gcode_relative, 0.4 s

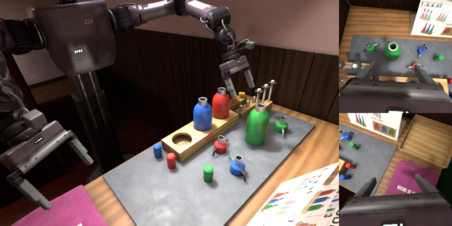R 647 -278 254, 39 22 -89, 48 -88 0, 110. L 659 375 234, 50 -2 -87, -3 -100 1, 106. Base. Camera 1024 -270 585, -68 51 -53, 64 76 -8

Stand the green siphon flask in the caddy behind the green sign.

T1 G91 G1 X0.1 Y-0.3 Z-0.1
T2 G91 G1 X32.0 Y8.8 Z-28.2 A0.4 B2.6 C3.4 S106.3
